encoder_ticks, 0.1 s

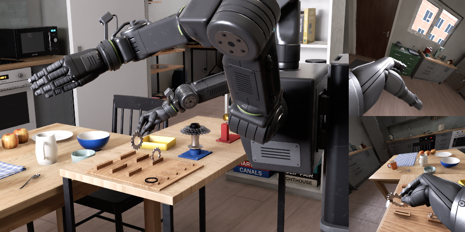R joints 93 66 -108 106 65 -21 92, 580 -205 138, 16 74 -65, 96 -27 -7, 0, tips 12 35 104, 21 42 106, 4 45 105, -8 34 49, -18 33 44. L joints 19 133 0 134 63 -71 170, 450 406 424, 89 4 -44, 4 -100 0, 81, tips 13 10 103, 18 -89 104, 3 -89 105, -11 -90 102, -24 -88 86. Torso joints 695. Base. Camera -186 1182 567, 41 -88 -23, -91 -41 -3
3107,2795,824,3258,2782,1804,3098,0,12,35,104,21,42,106,4,45,105,-8,34,49,-18,33,44,2260,3561,2051,3568,2763,1244,3978,81,13,10,103,18,-89,104,3,-89,105,-11,-90,102,-24,-88,86,695,0,0,2048

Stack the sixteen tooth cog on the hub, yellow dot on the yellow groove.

3123,2873,848,3307,2823,1747,3199,0,17,66,87,15,26,98,4,32,97,-8,34,48,-18,34,43,2259,3562,2052,3568,2763,1244,3977,81,13,10,103,18,-89,104,3,-89,105,-11,-90,102,-24,-88,86,695,0,0,2048
